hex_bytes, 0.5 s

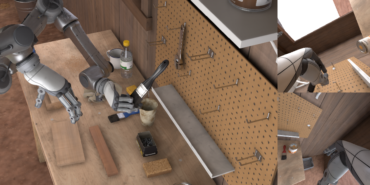R -213 861 968, 0 100 0, 92 0 -38, 104, tips 9 -10 133, 25 112 135, 7 113 135, -11 113 131. L 18 1138 1296, 98 14 -10, 8 14 99, 0, tips 17 -40 130, 20 -55 128, 6 -50 66, -11 -47 60. Camera 1521, 1 64 77, 100 -1 0

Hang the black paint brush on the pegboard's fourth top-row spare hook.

8048028018008008000008008008008008008008008008008008008005052D09427DF9CE700FFF8008008007FC80D7FB800800800800800800
